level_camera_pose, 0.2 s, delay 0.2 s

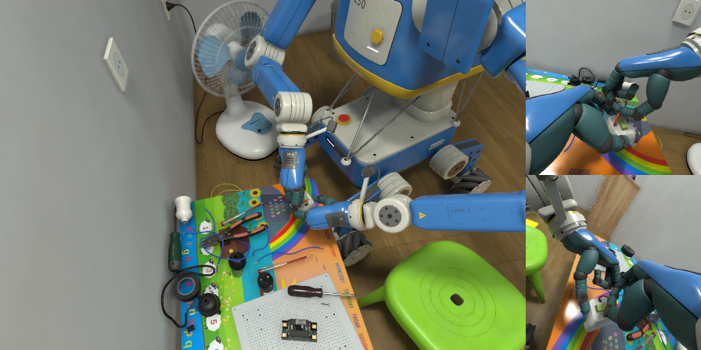R 15 669 456, 11 98 -14, -30 -10 -95, 0, tips 18 39 107, 19 51 108, 6 45 63. L 27 687 457, -39 57 72, 88 0 47, 26, tips 15 -18 124, 16 -73 126, 6 -45 63. Base. Camera 950, -9 77 63, 99 11 0
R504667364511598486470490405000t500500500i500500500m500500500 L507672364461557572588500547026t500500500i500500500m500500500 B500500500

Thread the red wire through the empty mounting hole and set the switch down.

R503668364525595483468492406000t500505497i501495497 L507672364461558572588500547011t501488498i501512498
